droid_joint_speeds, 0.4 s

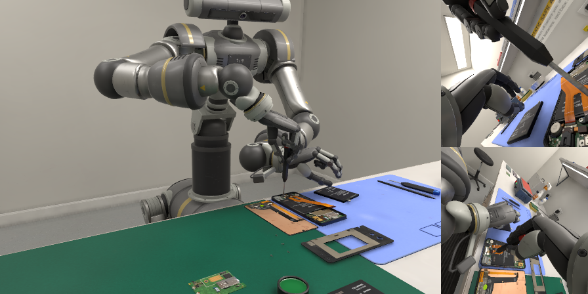R joints 97 52 -76 97 97 -52 -30, 672 -143 102, 7 8 -99, 39 92 10, 2, tips 14 32 104, 21 47 106, 5 46 105, -8 36 47, -19 35 43. L joints 71 -4 -78 70 -48 -105 86, 706 -29 48, 63 53 -57, -52 -26 -81, 19, tips 13 -24 104, 20 -55 105, 6 -55 105, -8 -34 56, -18 -32 50. Torso joints 164. Camera 1250 -619 298, -86 46 -23, 48 88 0

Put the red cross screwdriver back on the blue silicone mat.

[-0.13, -0.03, 0.14, -0.32, 0.63, -0.12, -0.69, 1.00, 0.000, 0.000, 0.000, 0.000, 0.000, 0.000, 0.000, 0.000, 0.000, 0.000, 0.000, 0.000, 0.000, 0.000, 0.000, 0.00, 0.00, 0.00, 0.01, 0.00, 0.00, 0.00, 0.77, 0.000, 0.000, 0.000, 0.000, 0.000, 0.000, 0.000, 0.000, 0.000, 0.000, 0.000, 0.000, 0.000, 0.000, 0.000, 0.000]
